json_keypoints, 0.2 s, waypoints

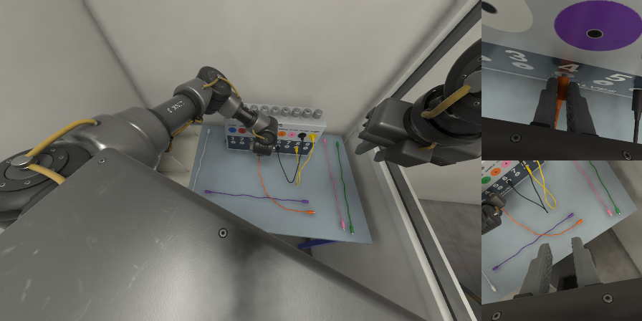R 385 -110 1353, 35 0 -94, 0 -100 0, 25. L 600 180 933, 55 22 -81, 37 -93 0, 12. Base. Head 28 58. Camera 107 31 1610, 47 25 -85, 47 -88 0
{"right": {"points": [343.9, -109.9, 1465.1, 385.4, -87.3, 1352.6, 385.3, -132.0, 1352.5]}, "left": {"points": [534.8, 153.2, 1030.3, 606.3, 164.7, 933.3, 594.3, 194.7, 933.4]}, "base": [0.0, 0.0, 0.000], "head": [0.489, 1.018]}

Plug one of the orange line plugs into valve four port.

{"right": {"points": [347.5, -110.5, 1464.8, 388.0, -87.3, 1352.0, 388.7, -132.0, 1351.9]}, "left": {"points": [549.8, 159.4, 1028.2, 620.3, 177.3, 932.2, 612.7, 195.8, 932.2]}, "base": [0.2, 0.0, 0.000], "head": [0.489, 1.015]}
